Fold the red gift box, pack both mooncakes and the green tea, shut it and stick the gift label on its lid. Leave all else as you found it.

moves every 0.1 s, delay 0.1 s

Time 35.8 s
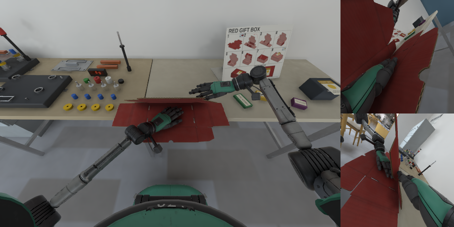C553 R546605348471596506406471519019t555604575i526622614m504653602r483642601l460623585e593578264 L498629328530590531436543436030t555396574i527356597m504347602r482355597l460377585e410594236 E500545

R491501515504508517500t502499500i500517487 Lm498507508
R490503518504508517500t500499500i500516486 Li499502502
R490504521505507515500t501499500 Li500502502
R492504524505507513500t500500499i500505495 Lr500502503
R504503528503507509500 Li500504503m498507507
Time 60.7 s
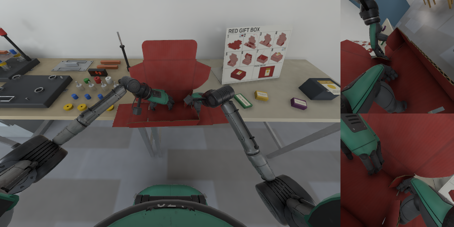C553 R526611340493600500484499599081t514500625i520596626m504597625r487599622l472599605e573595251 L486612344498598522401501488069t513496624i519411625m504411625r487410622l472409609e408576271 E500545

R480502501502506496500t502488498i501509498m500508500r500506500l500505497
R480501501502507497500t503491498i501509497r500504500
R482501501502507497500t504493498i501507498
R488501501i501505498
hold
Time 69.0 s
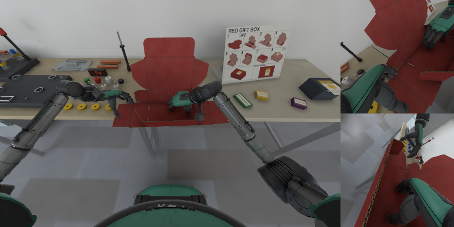C553 R510613340504597524403498526069t515505625i521588625m504589625r487590622l472592608e578589262 L438605341527596488458500409085t515503625i521403625m504403625r487403622l473405607e390576247 E500545

Ri502507500 L494505543498501496500
L506508540498500498500
L515509527
Rt501500500 L521508510
L519506492
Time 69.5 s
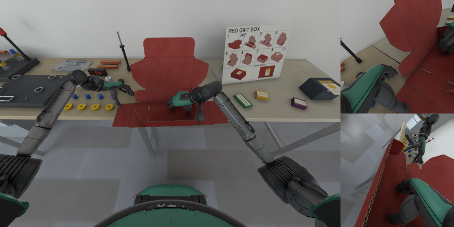C553 R510612340504597524403498526069t515505625i521588626m504589625r487590622l472592608e578589261 L441607355531594485457500410085t515503625i521403625m504403625r487403622l473405607e398577261 E500545

Ri502508499 L512504477
L506503470501498502500
L505502470501496503500
L510502473502494505500
L517502477502491506500
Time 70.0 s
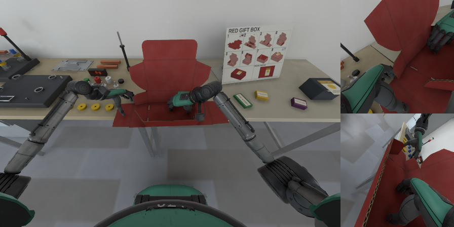C553 R510613340504597524403498526069t515505624i521589625m504589625r487590622l472592608e578589261 L446608342527596489462500407085t515503625i521402625m504403625r487403622l473405607e393579248 E500545

L525503482502490507500
L529503490502491508500
Ri501508500 L531503496502492509500i501501501
L532502501501492509500i501501501
L532503503501491508500
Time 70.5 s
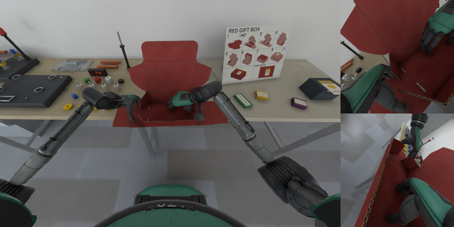C553 R510613340504597524403498526069t515505624i521588626m504589625r487590622l472592608e578589261 L460610336514599497479500402084t515503625i521404626m504403625r487403622l473405607e398583248 E500545

Rt500499500i502509499 L531503506501489507500
L525502506500491505500
L513502504
Ri502509499 L504502502500499501500i501498499
Lt501500499
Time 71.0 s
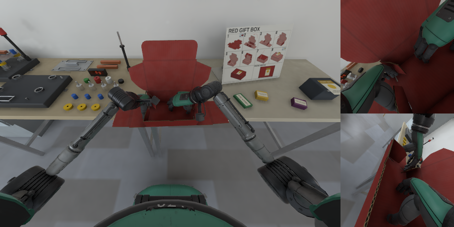C553 R510613340504597524403498526069t515505624i521589625m504589625r487590622l472592608e578589261 L469610338507600500491500400084t514503625i521405626m504403625r487403622l473405607e408587254 E500545

hold
Ri502510499 Li501498500
hold
hold
Rt501499500i502506500 L507501502500498501500t502505501i501494500m500496500r500495500l499494497
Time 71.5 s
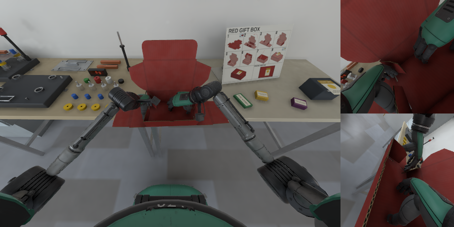C553 R510613340505597524403498526072t515504624i521592625m504589625r487590622l472592608e578589262 L469610338507600500491500400085t514503624i521403626m504403625r487403622l473405607e408588254 E500545

L515502503501495503500t502511499i500491499m500491500r500490500l499491495
Ri502505500 L520502503502494503500t503511498i500489497
L520502503502493503500t504509497i500490496
Ri502504500 L520501503501493503500t505506498
L518502503501494503500t504504498
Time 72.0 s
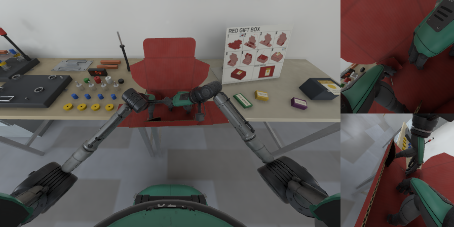C553 R510613340504597524403498526072t515504624i521592625m504589625r487590622l472592608e578589261 L477610338502600503501503400096t515514622i521393624m504394625r487393622l472399604e417590258 E500545

Ri501503500 L512501502501496502500
Lt502501499i501496498
Ri501502500 Lt500499500
Rt501500500 Lt498498501i501497499
Ri501501500 Lt497497501
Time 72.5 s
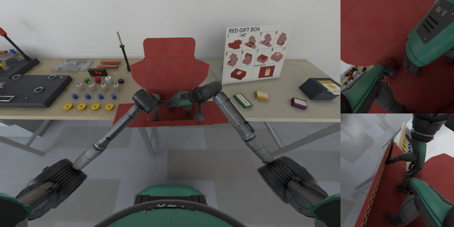C553 R510613340504597524403498526072t515504624i521591625m504589625r487590622l472592608e578589261 L480610339500600504505504400096t517514622i521393624m504394625r487393622l472399604e420591259 E500545

Rt502500500 Lt501498501
Lt500499500
Ri501500500 Lt504500500i500499500
Rt502501500 Lt502500500i500501500
Lt498499499
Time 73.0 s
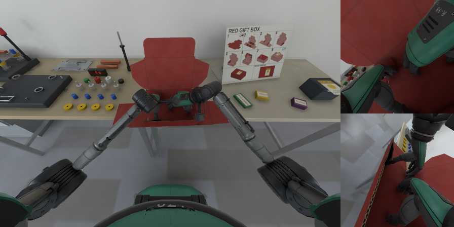C553 R510613340504597524403498526072t515503624i521591625m504589625r487590622l472592608e578589261 L480610339500600504504504400096t518511623i522392623m504394625r487393622l472399604e420591259 E500545

Ri501499500 Lt500500499
Rt502502501
Lt502501500i500501500
Ri501498501 Lt500501500
Lt499500500i499501500
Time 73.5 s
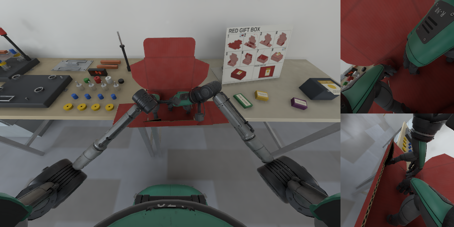C553 R510613340505597524403498526072t515503624i521591625m504589625r487590622l472592608e578589262 L480610339500600504504504400096t517511622i521394623m504394625r487393622l472399604e420591259 E500545

Ri501497501 Lt497500500i499502501
Rt502503500 Lt501500500i499503501
Li500505502
Lt502501500i500505502
Rt503503500i501496501 Lt500501500i500505502
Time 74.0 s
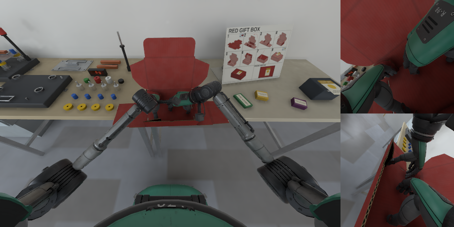C553 R510613340504597524403498526072t515503624i521591625m504589625r487590622l472592608e578589261 L480610339500600504504504400096t517510622i520399626m504394625r487393622l472399604e420591259 E500545

Lt502501500i500498500
Rt503504501 Lt501501500i501494499
Ri501495501 L500502502t500500499i501494498m500499500
L500503504i501494498
Rt503505500 Lt501501500
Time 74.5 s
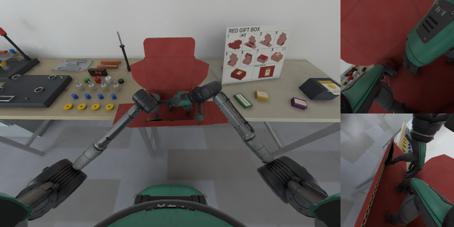C553 R510613340504597524403498526072t515503625i521591626m504589625r487590622l472592608e578589262 L480611339500600504504504400096t517510622i521396625m504393625r487393622l472399604e420591259 E500545

Lt501500501i500497499
Lt500499501i500498499
Ri501494500 Lt498498500
Lt501499500
Lt498499500
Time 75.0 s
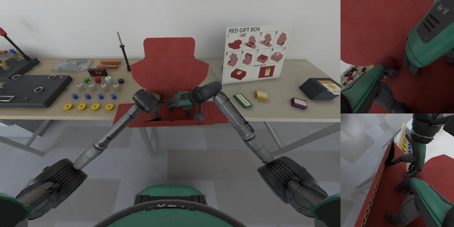C553 R510613340504597524403498526072t515503624i521591625m504589625r487590622l472592608e578589261 L480611339500600504504504400096t517508623i521394624m504393625r487393622l472398604e420591259 E500545

Rt503505501 L498497501t499494503i499508502m500504500r500503500l500504502
Ri501493501 L491483501504502500500t498490502i500514502m500509500r500509500l500508504
Rt503506501 L485470501506504500500t499490500i500516501m500512500r500512500l500511505
L485465501503507500500i500511500m500511500r500511500l500510503
L488466502498511501500t500494499i500503500m500512500r500512500l500505501
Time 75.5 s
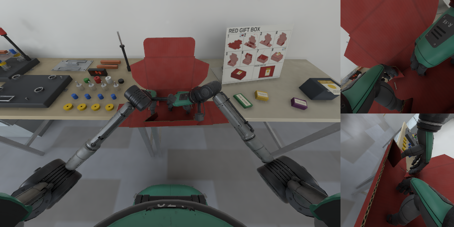C553 R510613340505597524403498526071t515503625i521590625m504589625r487590622l472592608e578589262 L476601339500600509499509400072t515496625i521412626m504406625r487406622l472411609e415589260 E500545

Ri501492501 L491470503494514501500i500504500m500510500r500505500l500502500
L492475503492516501500t500496500m500505500r500505500
L490483505494518501500t500492500i500503500r500503500
L487489507498519500500t501477497i500510499m500505499r500503500
Rt503507500 L484494510500520500500t500501500i500501500m500501500
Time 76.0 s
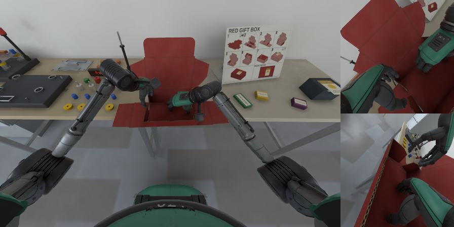C553 R509613340504597524403498526071t515504625i521590626m504589625r487590622l472592608e578589261 L470589340500600500469500405051t515483624i521418625m504416625r487414622l472413609e410582265 E500545

L484496511500520500500i500498500
Ri501491500 L486499510500519500500
Rt502506500 L489504506500518500500
L493511502500517500500
L495515498499515500500
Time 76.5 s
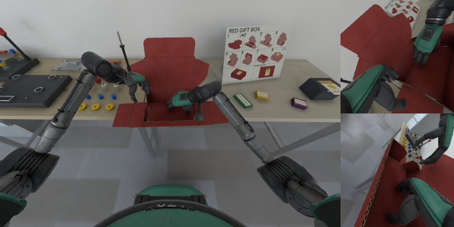C553 R509613340505597524403498526070t515505624i521590625m504589625r487590622l472592608e578589262 L464589343500600501439500421060t515491624i521416625m504416625r487415622l472413609e404579264 E500545

L498514494499509500500
L500511490
Rt502504500 L501512486
Ri501491501 L501511486
Rt502503500 L501507491m499498501
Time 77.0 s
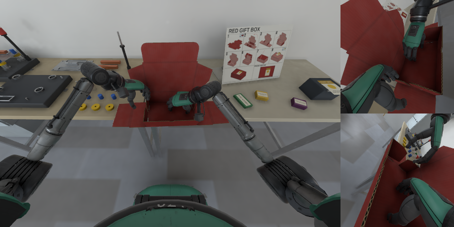C553 R509613340505597524403498526068t515506624i521590625m504589625r487590622l472592608e578589262 L464594337500600501432501426059t515491624i521416625m504416625r487415622l472413609e401580259 E500545

Rt502502501 L500502497m500498501
L500491505
L500482506499500500500
Rt502501500 L501484490m500501500
L502494468
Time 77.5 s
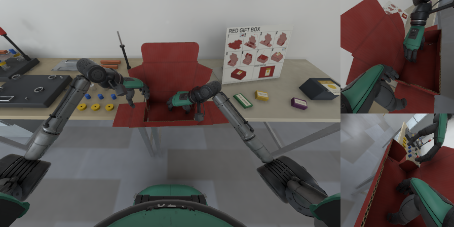C553 R509612340505597524403498526068t516506625i521589626m504589625r487590622l472592608e578589261 L464589335500600501432501426061t515491624i521416625m504414626r487415622l472413609e400579259 E500545

Rt501500500 L502499453
L502500451
L501500469
Rt501500500 L501500490
Rt501499500i501492500
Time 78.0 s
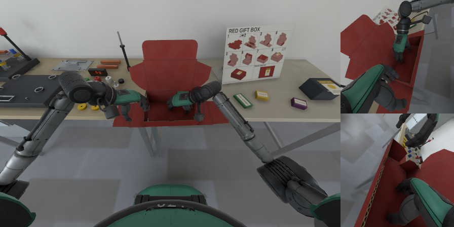C553 R509613340504597524403498526068t515506624i521589626m504589625r487590622l472592608e578589262 L464589318500600501432501426060t515491624i521416625m504415626r487415622l472413609e394579248 E500545

L501501502
L501501498
Rt501499500 L501501488
L501502481
Rt501499500 L500507489
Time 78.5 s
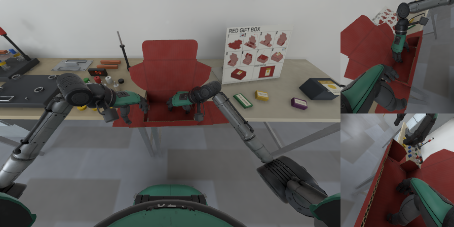C553 R509613340504597524403498526069t515505624i521589625m504589625r487590622l472592608e578589261 L464589313500600500432500426060t515491624i521416625m504415626r487415622l472413609e392579245 E500545

Rt501498500 L500512501
Ri501493500 L500513510
L500510514
L500508517
Ri501493501 L500509517
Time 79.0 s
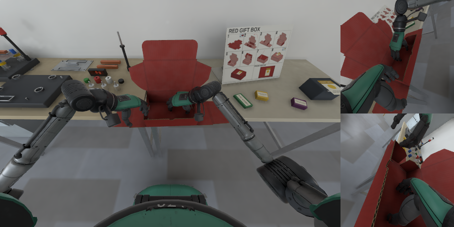C553 R509613340505597524403498526069t515505624i521589625m504589625r487590622l472592608e578589262 L464593317501600501432501426060t515491624i521416625m504415625r487415622l472413609e393580245 E500545

L500510517m500501500
Rt501497501 L500507514499501501500
L498497504499503501500
L498483494500507500500m500497501
Rt501496500 L494480495501510499500
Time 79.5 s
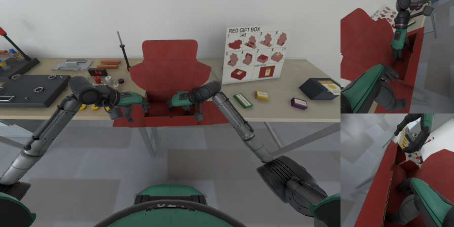C553 R509612340505597524403498526069t515505625i521588626m504589625r487590622l472592608e578589262 L464592320500600501429501430060t515491624i521416625m504416625r487415622l472413609e394579248 E500545

Ri501494500 L488485504502513497500m500499500
Rt501496499 L480491515504514493500
Ri501495500 L473494521506514490500
L468497523508512488500
Rt501496499i501495501 L468499520508512487500
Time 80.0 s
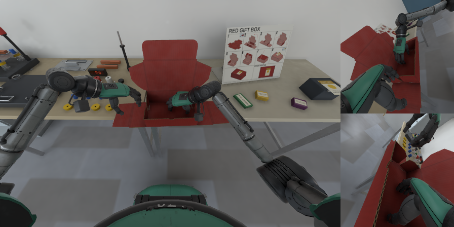C553 R509613340505597524403498526069t515505624i521588625m504589625r487590622l472592608e578589262 L453587326515599508415517449060t515491624i521416625m504415625r487415622l472413609e389576244 E500545

L469501513508511487500e504508489
Rt501496500 L471504506507511486500
L472511498506511486500
L474517492506510485500
L476523485506510485500
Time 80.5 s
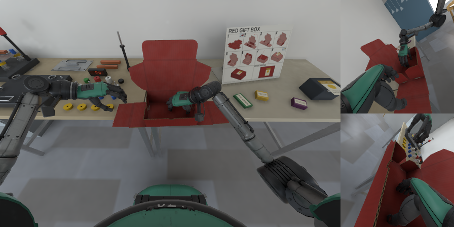C553 R509613340504597524403498526071t515503624i521589626m504589625r487590622l472592608e578589261 L439590328542589515416545471060t515491624i521416625m504415625r487415622l472413609e393581237 E500545

Rt501498500 L479525483505509486500
Ri502495501 L488517489502505491500
hold
Rt501499500i502496500 L501501501
hold
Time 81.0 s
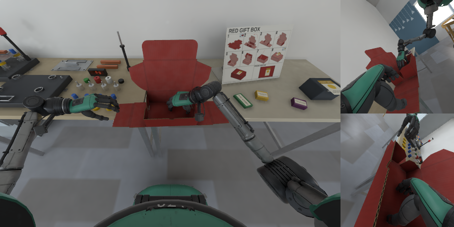C553 R509612340504597524403497526071t515503624i521589626m504589625r487590622l472592608e578589261 L433596323556582515421558479060t515491624i521416625m504415625r487415622l472413609e395585233 E500545

Rt500499500
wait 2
L501500501
Ri501495501
Rt500499500
Rt500499500
Rt501500500
Rt500501500 L496504491502498497500
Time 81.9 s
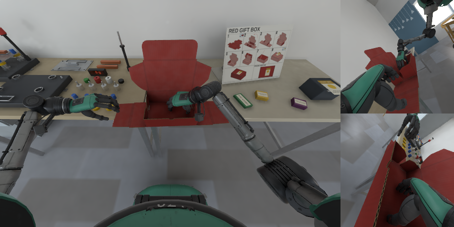C553 R509613340504597524403498526071t515503624i521589625m504589625r487590622l472592608e578589261 L433596323555582515421557479060t515491624i521416625m504415625r487415622l472413609e395584233 E500545

L490510473506493492500
L487518462509489489500
L487524462509488488500
L489529468509489489500
L492534475510491490500
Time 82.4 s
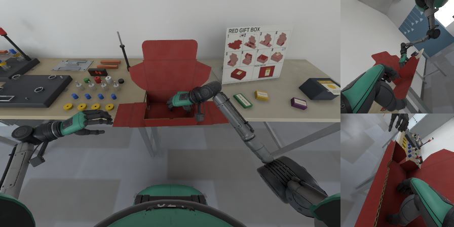C553 R509613340504597524403498526071t515504624i521590626m504589625r487590622l472592608e578589262 L428604307565567536436574477060t515491624i521416625m504415625r487415622l472413609e408591210 E500545

L496539484510492490500
L499543493510494491500
L502546500510496492500
L505547505510498493500
L506537514507499495500
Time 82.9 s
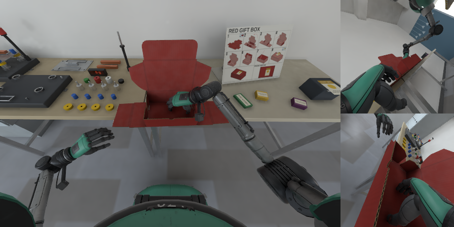C553 R509613340504597524403498526071t515504624i521589626m504589625r487590622l472592608e578589261 L428626304570547554452587487060t515491624i521416625m504415625r487415622l472413609e420597211 E500545

L504518525
L502504534
Rt500501501 L501500540
L500498536
L500495524
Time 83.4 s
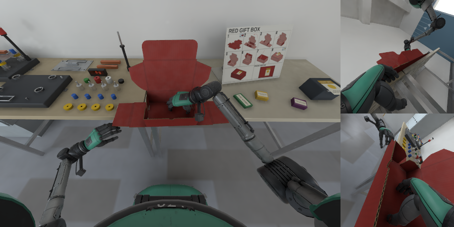C553 R509613340505597524403498526071t515504625i521589626m504589625r487590622l472592608e578589261 L429630320571544555454588489060t515491624i521416625m504415625r487415622l472413609e419598228 E500545

Rt500501500 L500489512m500501500e495498503
L500482506
L500479506
Ri502495500 L499480508
Rt500502500 L499482513500502501500
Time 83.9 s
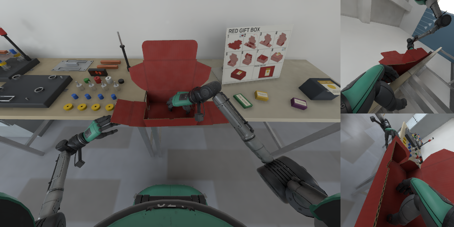C553 R509613340504597524403498526071t515504625i521589625m504589625r487590622l472592608e578589262 L429621324570545555453588489060t515491624i521416625m504416625r487415622l472413609e418598228 E500545

L498484519500506501500m500499500
L501480519499508502500
L504472515498509502500
Rt500502500 L508467508496510503500
L511466505494510504500
